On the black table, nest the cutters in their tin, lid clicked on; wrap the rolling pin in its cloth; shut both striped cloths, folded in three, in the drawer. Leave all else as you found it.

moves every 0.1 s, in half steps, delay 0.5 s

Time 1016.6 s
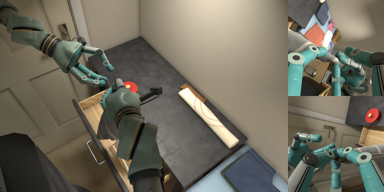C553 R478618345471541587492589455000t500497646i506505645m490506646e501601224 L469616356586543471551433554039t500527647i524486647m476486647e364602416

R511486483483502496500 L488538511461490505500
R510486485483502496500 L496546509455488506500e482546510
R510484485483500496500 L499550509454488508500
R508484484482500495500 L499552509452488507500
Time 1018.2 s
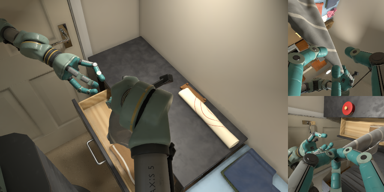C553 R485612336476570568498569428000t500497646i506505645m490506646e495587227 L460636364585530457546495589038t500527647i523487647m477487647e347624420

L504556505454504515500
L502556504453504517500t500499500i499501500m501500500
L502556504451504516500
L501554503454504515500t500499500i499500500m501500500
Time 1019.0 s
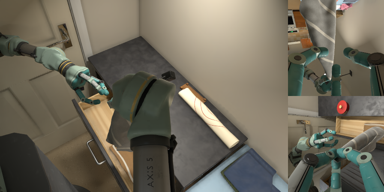C553 R486611335478574563498565424000t500497646i506505645m490506646e494583229 L461653366579519442546545577033t500524647i521488647m479488647e346641419

hold
hold
L499500497499500502500
hold
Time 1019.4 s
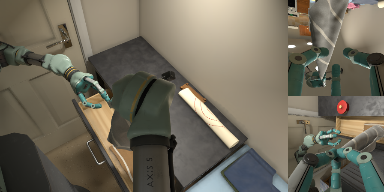C553 R486611335478574563498565424000t500497646i506505645m490506646e494583229 L461660367577511437544563564032t500524647i521488647m479488647e346653417

L498498499
hold
hold
hold
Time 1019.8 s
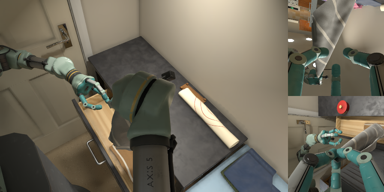C553 R486611335478574563498565424000t500497646i506505645m490506646e494583229 L461663367576507435543569558031t500524647i520488647m479488647e347657416

R498498496
hold
hold
hold
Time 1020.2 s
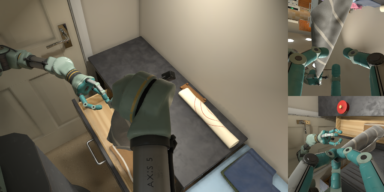C553 R486611335478574563498565424000t500497646i506505645m490506646e494583229 L461663367576508436542569558031t500524647i520488647m479488647e347657416

hold
hold
hold
hold
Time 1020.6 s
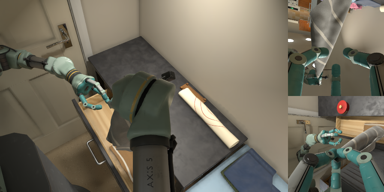C553 R486611335478574563498565424000t500497646i506505645m490506646e494583229 L461663367576508436542569558031t500524647i520488647m479488647e347657416

hold
hold
hold
hold
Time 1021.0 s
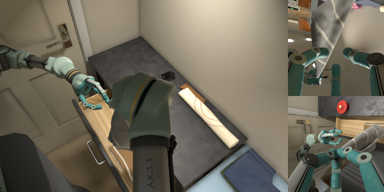C553 R486611335478574563498565424000t500497646i506505645m490506646e494583229 L461663367576508436542569558031t500524647i520488647m479488647e347657416

hold
hold
hold
hold
hold
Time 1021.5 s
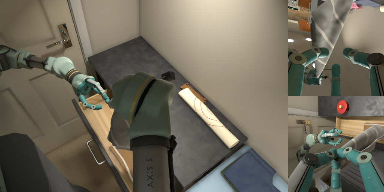C553 R486611335478574563498565424000t500497646i506505645m490506646e494583229 L461663367576508436542569558031t500524647i520488647m479488647e346657416

hold
hold
hold
hold
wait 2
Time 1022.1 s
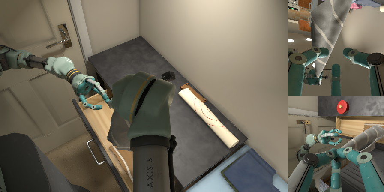C553 R486611335478574563498565424000t500497646i506505645m490506646e494583229 L461663367576508436542569558031t500524647i520488647m479488647e347657416

hold
hold
hold
hold
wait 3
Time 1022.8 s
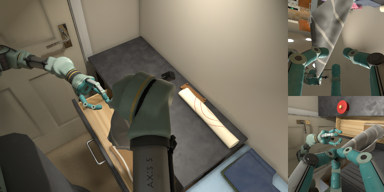C553 R486611335478574563498565424000t500497646i506505645m490506646e494583229 L461663367576508436542569558031t500524647i520488647m479488647e347657416

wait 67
R498498496500502500500
R499498497499508502500
R499496497497516505500
R498496499496524507500e489480502
R497496501492530509500
R497498501492532509500
R497496501491536511500
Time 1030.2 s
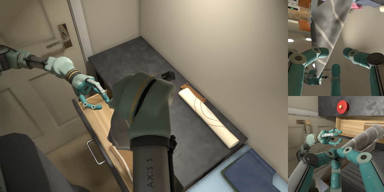C553 R486611335478574563498565424000t500497646i506504645m490506646e494583229 L461663367576508436542569558031t500524647i520488647m479488647e347657416

R499498502491536511500
R497496501491538511500
R498498499491538511500i473484477
R498496499491538511500
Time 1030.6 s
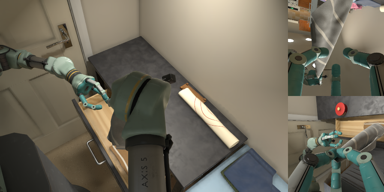C553 R486611335482575564489563423000t500497646i506504645m490506646e492581228 L461663367576508436542569558031t500524647i520488647m479488647e346657416

R500496500491538511500
R499496502491536511500
R499496502491538511500
R499496502491538511500
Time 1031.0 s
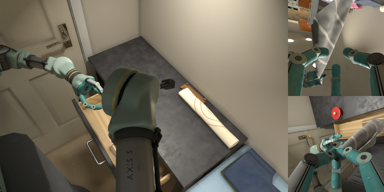C553 R486611336489577562471558424000t500497646i506504645m490506646e490577229 L461663367576508436542569558031t500524647i520488647m479488647e347657416

R499496502491538511500
R499496502491538511500
R499496502491536511500e473470526
R500496500491536511500
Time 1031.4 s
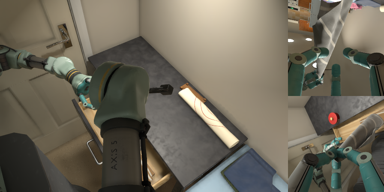C553 R487611336497580560453552428000t500496646i506504645m490507646e486572230 L461663367576508436542569558031t500524647i520488647m479488647e347657416

R500496500491536511500
R500498500491538511500
R499496502491538511500
R499496502491538511500
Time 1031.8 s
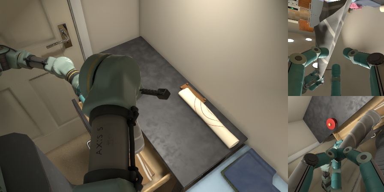C553 R487610336504583556437545437000t500496646i506504645m491507646e483568233 L461663367576508436542569558031t500524647i520488647m479488647e347657416

R499496502491538511500
R499496502491538511500
R500498500491538511500
R500498500491536511500
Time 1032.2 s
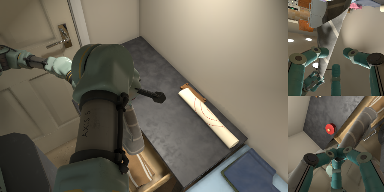C553 R487610337509586550424538448000t500496646i506504645m491507646e479563237 L461663367576508436542569558031t500524647i520488647m479488647e347657416

R500496500491536511500
R500496500491536511500
R499496502491538511500
R499496502491538511500
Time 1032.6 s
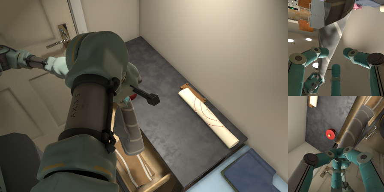C553 R487610338513589543413531463000t500496646i507504645m491507646e475560241 L461663367576508436542569558031t500524647i520488647m479488647e347657416

R499496502491538511500
R500498500491538511500
R500498500491536511500
R502498501491536511500
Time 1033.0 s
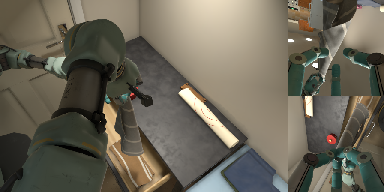C553 R488610338516592536405524479000t500496646i507504645m492507645e471558246 L461663367576508436542569558031t500524647i520488647m479488647e347657416

R502496501491536511500
R502496501491536511500e498508542
R500498500491534511500
R500498500494528508500
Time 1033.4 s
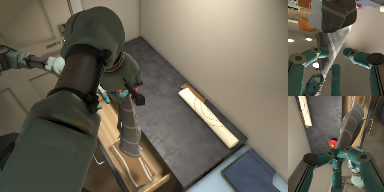C553 R487610338517595528402518497000t500496646i507504645m492507645e468556251 L461663367576508436542569558031t500524647i520488647m479488647e347657416

R501498498496520507500
R499498497498512503500
hold
hold
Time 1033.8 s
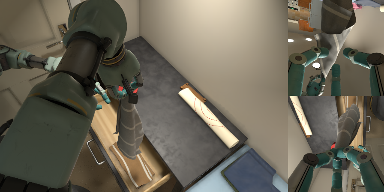C553 R488610339516596521402514513000t500496646i507503645m492508645e466555257 L461663367576508436542569558031t500524647i520488647m479488647e347657416

hold
hold
hold
hold
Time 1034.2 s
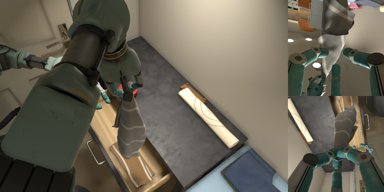C553 R488610339514598515404510526000t500496646i507503645m492508645e466556260 L461663367576508436542569558031t500524647i520488647m479488647e347657416

hold
hold
hold
hold
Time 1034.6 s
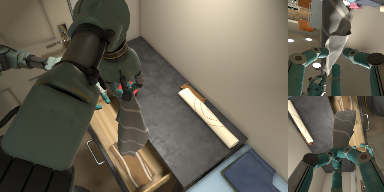C553 R488610339514598515405510528000t500496646i507503645m492508646e466556261 L461663367576508436542569558031t500524647i520488647m479488647e347657416

hold
hold
hold
hold
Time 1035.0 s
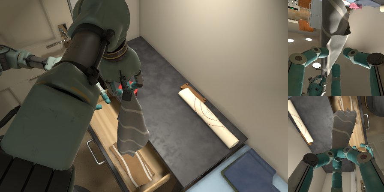C553 R488610339514598515405510528000t500496646i507503645m492508646e466556261 L461663367576508436542569558031t500524647i520488647m479488647e347657416

hold
hold
hold
hold
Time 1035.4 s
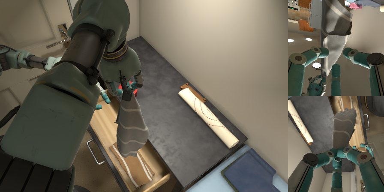C553 R488610339514598515404510528000t500496646i507503645m492508646e466556261 L461663367576508436542569558031t500524647i520488647m479488647e347657416

hold
hold
hold
hold
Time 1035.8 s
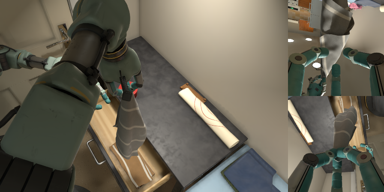C553 R488610339514598515404510528000t500496646i507503645m492508646e466556261 L461663367576508436542569558031t500524647i520488647m479488647e347657416

hold
hold
hold
hold
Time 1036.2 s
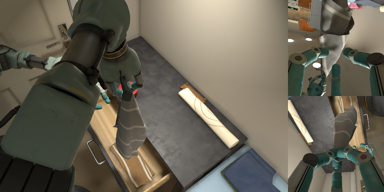C553 R488610339514598515404510528000t500496646i507503645m492508646e466556261 L461663367576508436542569558031t500524647i520488647m479488647e347657416

hold
hold
hold
hold
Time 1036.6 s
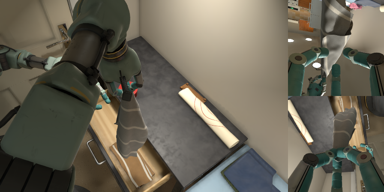C553 R488610339514598515404510528000t500496646i507503645m492508646e466556261 L461663367576508436542569558031t500524647i520488647m479488647e347657416

hold
hold
hold
hold
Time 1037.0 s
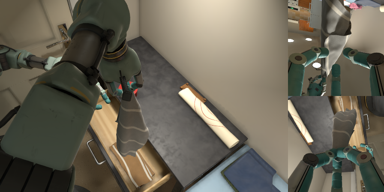C553 R488610339514598515404510528000t500496646i507503645m492508646e466556261 L461663367576508436542569558031t500524647i520488647m479488647e347657416

hold
hold
hold
hold
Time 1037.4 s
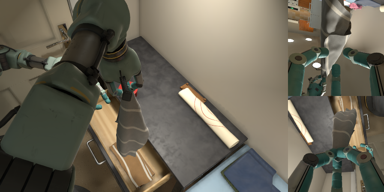C553 R488610339514598515404510528000t500496646i507503645m492508646e466556261 L461663367576508436542569558031t500524647i520488647m479488647e347657416

hold
hold
hold
hold
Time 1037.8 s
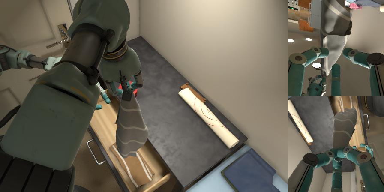C553 R488610339514598515404510528000t500496646i507503645m492508646e466556261 L461663367576508436542569558031t500524647i520488647m479488647e347657416

hold
hold
hold
hold
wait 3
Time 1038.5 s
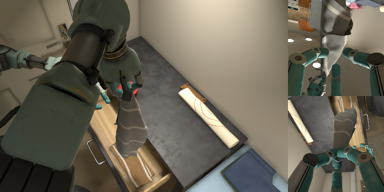C553 R488610339514598515404510528000t500496646i507503645m492508646e466556261 L461663367576508436542569558031t500524647i520488647m479488647e347657416

hold
hold
hold
hold
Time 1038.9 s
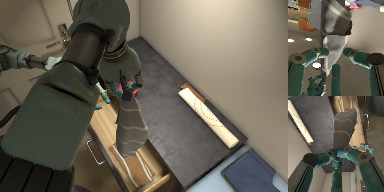C553 R488610339514598515404510528000t500496646i507503645m492508646e466556261 L461663367576508436542569558031t500524647i520488647m479488647e347657416

hold
hold
hold
hold
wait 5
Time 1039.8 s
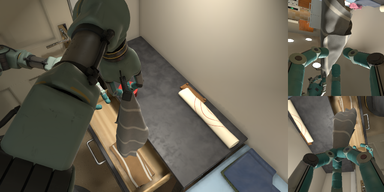C553 R488610339514598515404510528000t500496646i507503645m492508646e466556261 L461663367576508436542569558031t500524647i520488647m479488647e347657416

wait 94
R499498497502500501500
R499498497504502501500
R502498497511502502500
R502498497514504504500
R504496498518504505500
R504498498522506507500
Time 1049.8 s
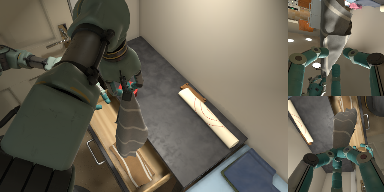C553 R488610339514598515404510528000t500496646i507503645m492508646e466556261 L461663367576508436542569558031t500524647i520488647m479488647e347657416

R503498499524506507500
R503498499524506507500
R503498499524506507500
R503498499524506507500
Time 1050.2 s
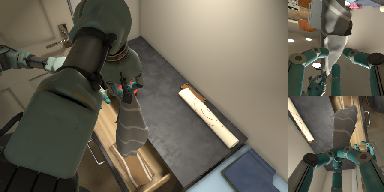C553 R488610340513597519405507530000t500497646i507503645m492508646e467556259 L461663367576508436542569558031t500524647i520488647m479488647e347657416

R503498499523506508500
R504498498523506508500
R504498498523506508500
R504498498524506507500
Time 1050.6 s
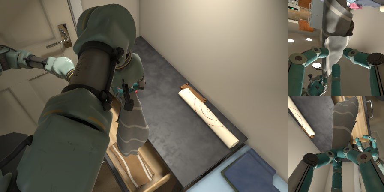C553 R489610340511595529405501533000t500497646i507503645m492508646e471558253 L461663367576508436542569558031t500524647i520488647m479488647e347657416

R504498498523506505500
R503498499523506505500
R503498499524506507500
R503498499524506507500
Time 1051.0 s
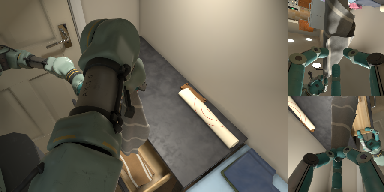C553 R490610341508591541407493536000t500497646i507503645m492508646e474560247 L461663367576508436542569558031t500524647i520488647m479488647e347657416

R501498498523506505500
R501498498520506506500
R501498498516504505500
R501498498514502504500
